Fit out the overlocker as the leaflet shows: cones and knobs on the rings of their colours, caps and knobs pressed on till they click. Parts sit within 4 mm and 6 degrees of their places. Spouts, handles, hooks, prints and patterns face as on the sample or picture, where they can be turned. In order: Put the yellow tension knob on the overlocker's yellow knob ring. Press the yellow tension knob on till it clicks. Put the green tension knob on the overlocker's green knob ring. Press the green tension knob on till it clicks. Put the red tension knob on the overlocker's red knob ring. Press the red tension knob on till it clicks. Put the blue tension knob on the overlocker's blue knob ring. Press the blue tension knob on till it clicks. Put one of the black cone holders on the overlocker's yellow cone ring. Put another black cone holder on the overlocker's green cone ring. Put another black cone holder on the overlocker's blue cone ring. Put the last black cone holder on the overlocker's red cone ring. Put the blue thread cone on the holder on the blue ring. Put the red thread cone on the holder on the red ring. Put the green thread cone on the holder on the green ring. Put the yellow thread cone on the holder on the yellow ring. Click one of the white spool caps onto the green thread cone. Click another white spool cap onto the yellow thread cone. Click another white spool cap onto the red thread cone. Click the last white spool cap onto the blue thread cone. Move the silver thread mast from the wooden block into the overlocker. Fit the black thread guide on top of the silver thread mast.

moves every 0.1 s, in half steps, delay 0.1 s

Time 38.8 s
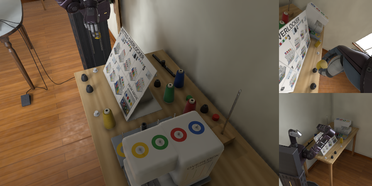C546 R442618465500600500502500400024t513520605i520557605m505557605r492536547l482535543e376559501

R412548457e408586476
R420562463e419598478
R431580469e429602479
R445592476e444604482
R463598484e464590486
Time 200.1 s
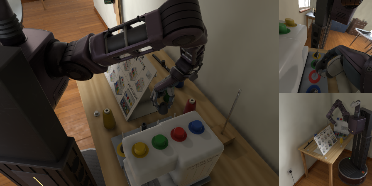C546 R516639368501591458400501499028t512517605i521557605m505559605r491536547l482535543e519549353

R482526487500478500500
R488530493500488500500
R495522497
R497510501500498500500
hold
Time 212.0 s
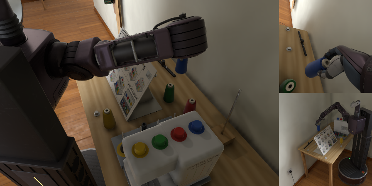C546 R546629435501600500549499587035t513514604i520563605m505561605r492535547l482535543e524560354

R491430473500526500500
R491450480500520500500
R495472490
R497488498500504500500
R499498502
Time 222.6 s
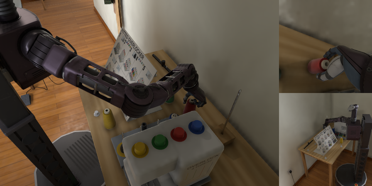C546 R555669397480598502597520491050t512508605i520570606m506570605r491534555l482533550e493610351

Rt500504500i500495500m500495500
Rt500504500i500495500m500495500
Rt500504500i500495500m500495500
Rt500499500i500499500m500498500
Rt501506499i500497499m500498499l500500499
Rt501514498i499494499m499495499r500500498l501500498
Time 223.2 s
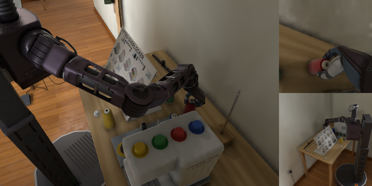C546 R555670398480598502597520491041t512511605i520564606m506564605r491534555l482533550e493611351

Rt501520497i499492499m499492498
Rt501518497i499492499r500500497l501500498
Rt501519496i499490498m500490497l501500498
Rr500500498
R498498500r500500498l500500498
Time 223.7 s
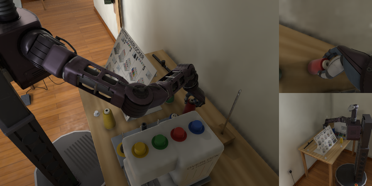C546 R555670398480598502597520491037t513514604i520563605m505564605r492534552l483533547e493611351

R498494500r500500498l500500498
R496486498
R492468492500498498500r500500498l500500498
R483452483502498496500
R470436467502496492500
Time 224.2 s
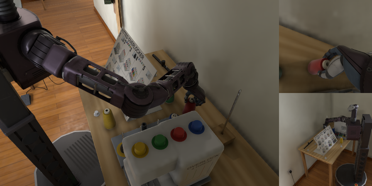C546 R554666397480598502598520492037t513514604i520563605m505564605r492533550l482533545e493609349

R456426454503494490500r500501499l500501499
R446420453505492488500
R440416459505492486500
R439412473507496488500
R441408485509500490500r500501499l500501499
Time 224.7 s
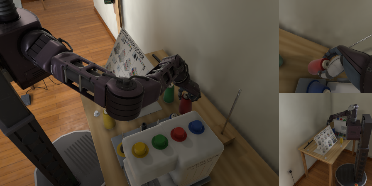C546 R542647386491600504600509497037t512514604i520563605m505564605r492534548l482534543e486587331

R441410481506506496500
R438418471502510500500e446418471
R436426457498514504500
R435438445496516508500r499501499
R435450437495516510500
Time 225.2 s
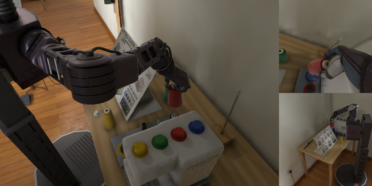C546 R527626378494600508599507490037t512514604i520563605m505564605r492535547l482535543e473563323

R437466437493516512500
R447492445493514512500
R462516456495512510500
R479534473
R492538490
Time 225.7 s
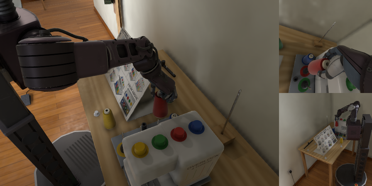C546 R514624364486599504596514478037t512514604i520563605m505564605r491536547l481535542e458550319

R496528500
R498514502
hold
R498500502498502500500
hold
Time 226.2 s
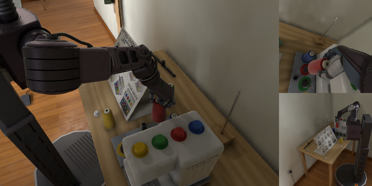C546 R513629363486599504596515478037t512514604i520563605m505564605r491536547l481535542e459551318

R500498502500500500500
Rt500518496
hold
hold
hold
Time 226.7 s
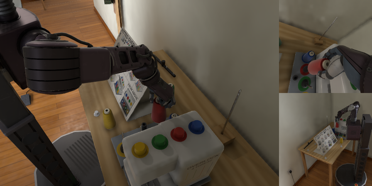C546 R513629363486599504596515477037t512514604i520563605m505564605r491536547l481535542e460551318

hold
R500500504
hold
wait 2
R500508502500500502500
R502516502500500504500
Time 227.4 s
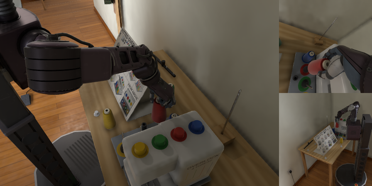C546 R513629364486599504596515477037t511514604i520563605m505564605r491536547l481535542e460552318

R502520502500500504500
R500522502
R498528502t502518496
R498536502
R498550502
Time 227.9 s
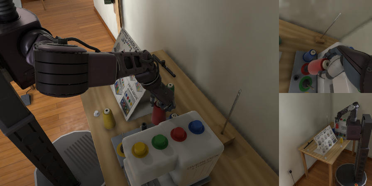C546 R514634364483599504596517477037t511514604i520563605m505564605r491536547l481535542e463554319

R500566502
R500576502
R498578502
R498570502
R498564502
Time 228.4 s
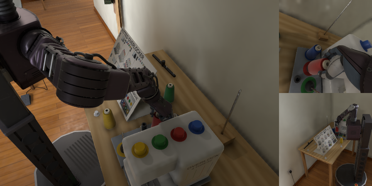C546 R514651364483599504596517477037t512514604i520563605m505564605r491536547l481535542e470563320

R498550502
R498536502
R498518502
hold
hold
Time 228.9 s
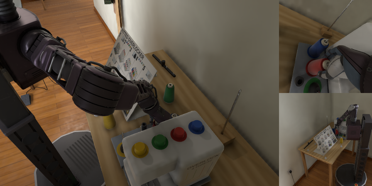C546 R514663364484599504596517477037t512513604i520563605m505563605r491536547l481535542e475570322

hold
R500500500t502514498i499493499m500493498
Rt501505500i500498500m500498500
Rt500499500i500501500m500501500
Rt500497500i500503500m500503500
R498498502t500496500i500505500m500505500
R498496502t500493500i500509500m500508500r500499503l500499503
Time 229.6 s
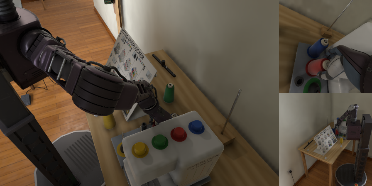C546 R514663364484599504596517477042t512511604i520565605m505566605r491536547l481535542e475570322

R500480502t500495500i500507500
R500464502t501498500r500498506l501498505
R498448502l501499502
R498442504r500500503
R502446508500494500500r500500502l500500501
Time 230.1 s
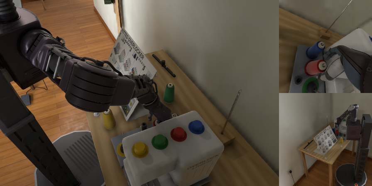C546 R514655364484599504596517477054t512506604i520573605m505573605r491534553l482533547e473566321

R505458514500488500500
R509468524500478500500r500500502
R512476531498470498500l501500501
R514482537498464496500l501500501
R514486541500462496500l500500501
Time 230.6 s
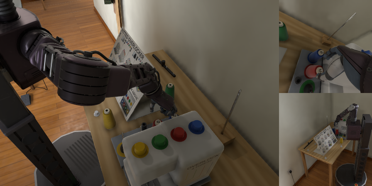C546 R516646368484599500599516494054t513506604i520573605m505573605r491534555l482533548e470561320

R514488541500462498500l500500501
R514492539500462496500l500500501
R514494539500462496500
R514496541502462496500
R516498541502462494500
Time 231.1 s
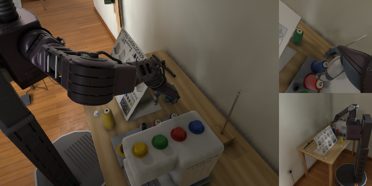C546 R520643378488599495595513527054t513506604i520573605m505573605r491534555l482533550e473563322

R516502541504462494500
R516504541504462494500
R516506541504464496500
R516508539504464496500
R516508539506464496500
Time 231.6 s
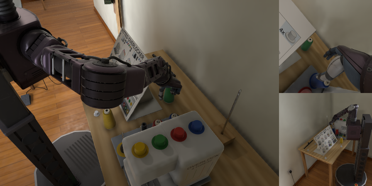C546 R525644388494600495581508558054t513506604i520573605m505573605r491534555l482533550e478568324

R514508541508462496500
R512508541506462496500
R512506541506462496500
R512504541506462498500
R512502541504462498500
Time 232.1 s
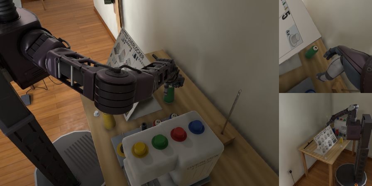C546 R529646400498600499556502583054t513506604i520573605m505573605r491534555l482533550e483579328

R510500542504460498500
R508498542502460498500
R506496542502462498500
R506492542502462498500
R506492542500462500500
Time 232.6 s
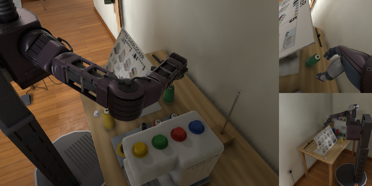C546 R531646409499600501528499596054t513506604i520573605m505573605r491534555l482533550e487590333

R504494542500462500500
R502498542500462498500
R502504540500462498500
R502514538498462498500
R500530534498468498500
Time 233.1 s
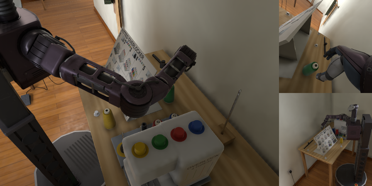C546 R533646420499600501490499600054t513506604i520573605m505573605r491534555l482533550e494605348

R499546528498474498500
R499552516e505520528
R498550506500494500500
R498530500
R498514500
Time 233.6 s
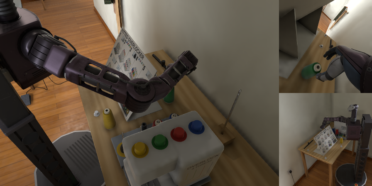C546 R533657424499600500478500598054t513506604i520573605m505573605r491534555l482533550e495610354

hold
hold
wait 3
R496498498
hold
hold
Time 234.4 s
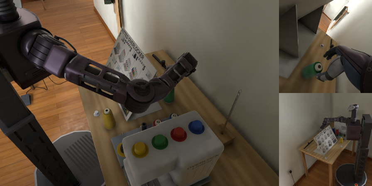C546 R533658424500600500478500598054t513506604i520573605m505573605r491534555l482533550e495610355

hold
R500524502t500497500i500502500m500502500
R500546502500498498500
R498552500t500498500m500502500
R498540500
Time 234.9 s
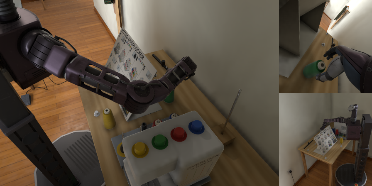C546 R533665424500600500477500597058t513504604i520574605m505574605r491534555l482533550e494613356

R498524500
hold
R498502500
hold
hold
hold
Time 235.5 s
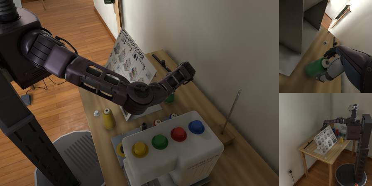C546 R533669424500600500477500597058t513504604i520574605m505575605r491534555l482533550e494615357

R498500502t500506500i500494500m500495500
hold
Rt500506500i500494500m500495500
Rt500505500i500495500m500495500
Rt500505500i500495500m500495500
Rt500504500i500495500m500495500
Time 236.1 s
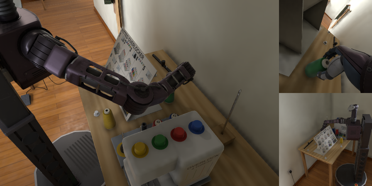C546 R533669424500600500477500597042t513512604i520566605m505567605r491534555l482533550e494615357

Rt500504500i500495500m500495500
Rt500499500i499500500m500495500
Rm500495500
Rt500504500i500498500m500499500
Rt501513498i500494499m500498499r500500498l501500499
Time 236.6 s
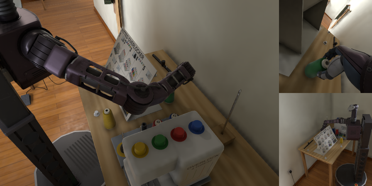C546 R533669424500600500477500597039t513511604i520564605m505562605r491534555l482533550e494615357

Rl501500498
Rt500510499m500497499r500500497
Rt500510499i499494499m500496499l501500498
R498494500t501512498i499493499m500494498r500500498l501500498
R498484500498502500500r500500498
R504466498500508500500t501514498i499491499m500493499r500500498l500500498
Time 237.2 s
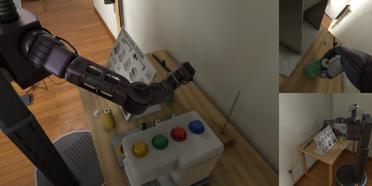C546 R533669424500600500477500597036t512514604i520563605m505563605r491534552l483533547e494615357

R510450494500516500500r500500498l500500498
R519442489500526500500t501515497m500493498r500500498
R527442487500534500500t501518496i499490498r500501498l500501498
R531444484500540500500t501519496m500492497r500501498
R531444484500540500500
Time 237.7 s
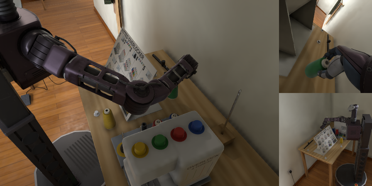C546 R537658422500600500494500600035t513514604i520563605m505562605r492534549l482533544e494609352

R529444487500538498500m500492498r500501499l500501499
R529442487500540498500r500501499
R529440489500540500500
R529436489500540500500
R528432491500540500500
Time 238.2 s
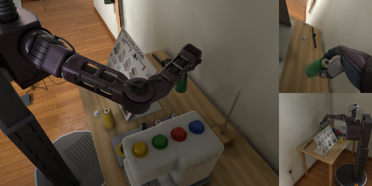C546 R546642418500600500533500594035t512514604i520563605m505562605r492535547l482535543e495601348

R524432493500540500500
R522432495500538500500
R520432497500538498500
R520434499500538498500
R518440499500538500500
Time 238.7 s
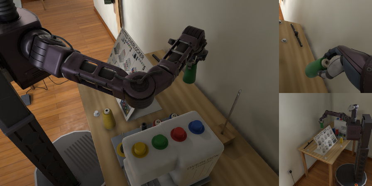C546 R552626416500600500561500580035t512514604i520563605m505562605r492535547l482535543e496598349

R516452497500532500500e509478514
R512464495500524500500e506476508
R506478496
R500492498500504500500
hold
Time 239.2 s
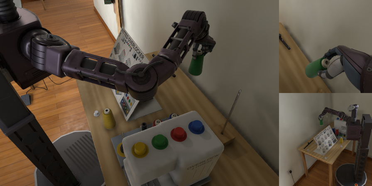C546 R556615415500600500578500562035t512514604i520563605m505562605r492535547l482535543e498593352

hold
R496498502
hold
B498502497
B493510489
B487521477
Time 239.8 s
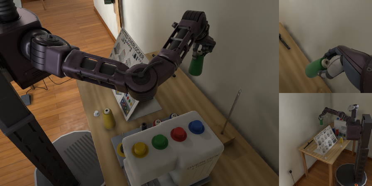C546 R556616413499600500579501561035t512514604i520563605m505562605r492535547l482535543e495593351

R490492501500500498500 B481531466
R490492501t503519496i499489498r500501499 B475540456
B471546449
B468550444
B467553442
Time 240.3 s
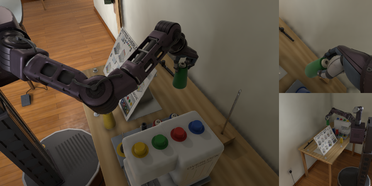C546 R530615389500600500588500547035t514514604i520563605m505562605r492536547l482535542e461593338

B467554441
B469551444
B472546450
B477538458
B482529467
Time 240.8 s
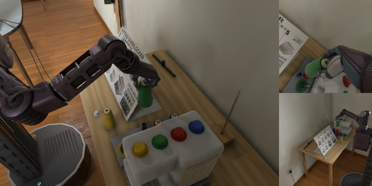C546 R498615369500600500596500530035t514514604i520563605m505561605r492536547l482535542e424594332

Rt500519496 B488519478
B494509490
hold
hold
hold
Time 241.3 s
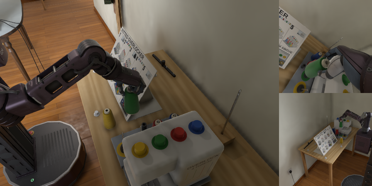C546 R489616364500600500597500524035t513514604i520563605m505562605r492536547l482535542e409594332

hold
hold
hold
hold
R505510493500510500500
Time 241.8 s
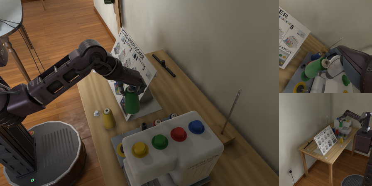C546 R489616364500600500597500524035t513514604i520563605m505562605r492536547l482535542e409594332

R514520484500520500500e500498500
R524530472500530500500e505500504
R527530466499534498500e505504506
R522526473500538500500e510504511
R514514484500538500500e508508512
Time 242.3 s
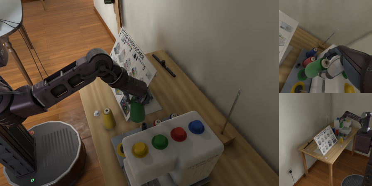C546 R494622358500600500600500502035t512514604i520563605m505562605r492536547l482535542e410594332

R506508495499534498500e510504511
R502510499499528498500
R498518501500520500500
R498524501500510500500t503519496i498489498
R498518501500504500500
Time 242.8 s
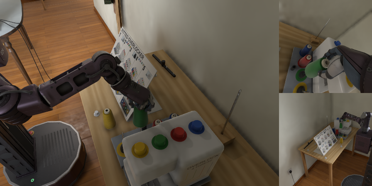C546 R496626357500600500597500477035t512514604i520563605m505562605r492536547l482535542e412595335

hold
R496500502
hold
hold
Rt500519496
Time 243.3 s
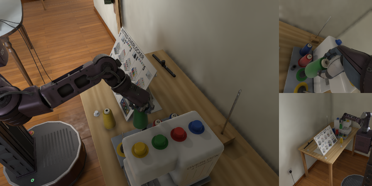C546 R496628357500600500597500476035t514514604i520563606m505561605r492536547l482535542e412596335

hold
hold
R496506497499500498500
R497514495501500497500
R497518495
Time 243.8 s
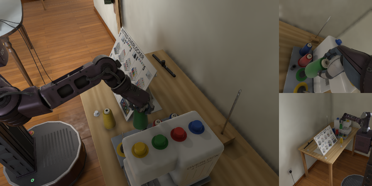C546 R496629356500600500597500476035t513514604i520563606m505562605r492536547l482535542e412596334

R497520499
R496528502
R496538502
R498554501
R498566501
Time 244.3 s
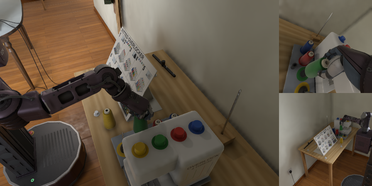C546 R496637356501600501597499476035t513514604i520563606m505562605r492536547l482535542e410598333

R498572501
R498572501
R498566501
R496558502
R496546502
